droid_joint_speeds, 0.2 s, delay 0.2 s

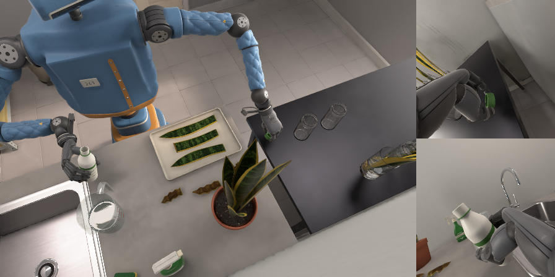R joints 42 51 -80 136 -40 -67 150, 456 -101 270, 62 71 -33, 78 -53 33, 37, tips 16 17 123, 26 69 125, 6 73 125, -15 76 121. L joints -9 81 -24 85 32 -21 58, 403 649 37, 3 13 -99, -94 -32 -7, 16, tips 16 -22 123, 25 -65 125, 6 -45 65, -13 -42 58. Torso joints 395. Camera 893 224 1134, -45 11 -89, 27 96 -1

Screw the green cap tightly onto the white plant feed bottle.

[0.00, 0.00, 0.00, 0.00, 0.00, 0.00, 0.00, 0.77, 0.000, 0.000, 0.000, 0.000, 0.000, 0.000, 0.000, 0.000, 0.000, 0.000, 0.000, 0.000, -0.62, 0.26, 0.18, -0.10, 0.06, 0.59, 0.91, 0.99, 0.000, 0.000, 0.000, 0.000, 0.000, 0.000, 0.000, 0.000, 0.000, 0.000, 0.000, 0.000, 0.000]
